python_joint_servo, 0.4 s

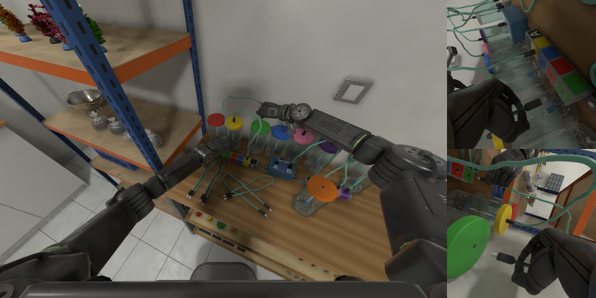R joints 73 43 -83 71 125 -17 -118, 728 -188 259, 89 1 -46, 1 100 6, 0, tips 15 31 91, 16 44 92, 6 38 53, -9 36 47, -18 35 43. L joints 44 14 -60 65 43 -12 -71, 670 -21 109, 89 -3 -45, 2 100 -4, 0, tips 15 -36 89, 15 -50 90, 6 -38 53, -9 -36 47, -18 -35 42. Torso joints 854. Base. Head 0 49. Camera 133 -1 672, 66 0 -75, 0 -100 0
right.servo_j([1.275, 0.742, -1.444, 1.233, 2.176, -0.289, -2.060])
right.gripper.move(0.000)
right.move_thumb(0.015, 0.031, 0.091)
right.move_index(0.016, 0.044, 0.092)
right.move_middle(0.006, 0.038, 0.053)
right.move_ring(-0.009, 0.036, 0.047)
right.move_little(-0.018, 0.035, 0.043)
left.servo_j([0.759, 0.240, -1.047, 1.134, 0.753, -0.218, -1.242])
left.gripper.move(0.000)
left.move_thumb(0.015, -0.036, 0.089)
left.move_index(0.015, -0.050, 0.090)
left.move_middle(0.006, -0.038, 0.053)
left.move_ring(-0.009, -0.036, 0.047)
left.move_little(-0.018, -0.035, 0.042)
torso.move(0.854)
base.move(0.000, 0.000, 0.000)
head.move(-0.001, 0.849)

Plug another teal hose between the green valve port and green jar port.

right.servo_j([1.259, 0.709, -1.444, 1.161, 2.196, -0.362, -2.035])
right.move_thumb(0.019, 0.056, 0.072)
right.move_index(0.021, 0.023, 0.073)
left.servo_j([0.785, 0.217, -1.111, 1.051, 0.798, -0.202, -1.251])
left.move_thumb(0.021, -0.061, 0.067)
left.move_index(0.021, -0.025, 0.070)
left.move_little(-0.018, -0.035, 0.043)
head.move(0.001, 0.848)
